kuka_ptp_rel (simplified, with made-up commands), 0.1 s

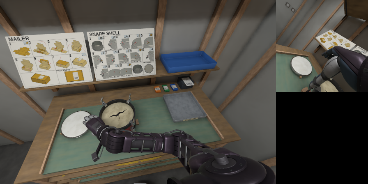R joints 26 22 -64 121 -13 -60 52, 440 82 272, 43 28 -86, 76 40 51, 81, tips 12 -10 103, 18 86 105, 3 89 105, -11 90 102, -24 88 86. Torso joints 910. Base. Head -22 46. Camera 126 -32 782, 64 -26 -72, -37 -93 0

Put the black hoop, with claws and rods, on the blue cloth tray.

PTP_REL {A1 -3.93, A2 0.08, A3 2.84, A4 0.71, A5 -4.36, A6 -1.33, A7 1.18}
